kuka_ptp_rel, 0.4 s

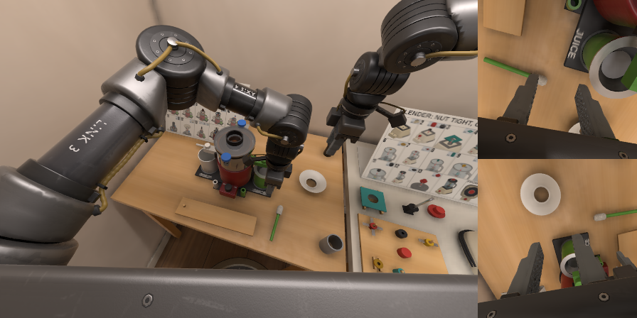R joints 123 37 -116 120 -72 20 -82, 460 -260 292, 0 0 -100, -96 29 0, 35. L joints 101 -17 -111 91 -66 10 95, 410 -101 150, 0 0 -100, 97 -23 0, 45. Torso joints 762. Base. Head 1 53. Camera 125 2 669, 60 1 -80, 2 -100 0

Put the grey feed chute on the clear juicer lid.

R: PTP_REL {A1 0.06, A2 0.06, A3 -0.01, A4 0.02, A5 -0.05, A6 0.04, A7 -0.05}
L: PTP_REL {A1 0.02, A2 -0.03, A3 0.05, A4 0.02, A5 -0.02, A6 0.01, A7 0.05}
SET_base({forward -8.3, left 0.5, turn_left -7.24})
